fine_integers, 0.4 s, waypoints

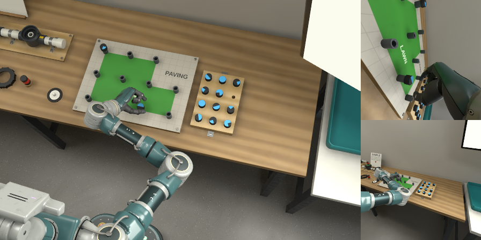R 575 -76 89, 12 -69 -71, 98 18 0, 20, tips 15 22 124, 16 71 125, 7 43 69, -10 40 61, -22 40 55. Base. Camera 85 -434 1489, 31 14 -94, 24 -97 -6
57542,-7627,8936,15827,18908,-6530,2008,1527,2207,12426,1559,7109,12491,659,4320,6943,-1008,4026,6104,-2174,3993,5511,0,0,0

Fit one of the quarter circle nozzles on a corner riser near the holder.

58154,-23433,9689,12454,19751,-5841,2089,1495,2216,12429,1561,7162,12490,660,4321,7412,-1006,4033,6583,-2102,3977,5933,-14,-22,-1
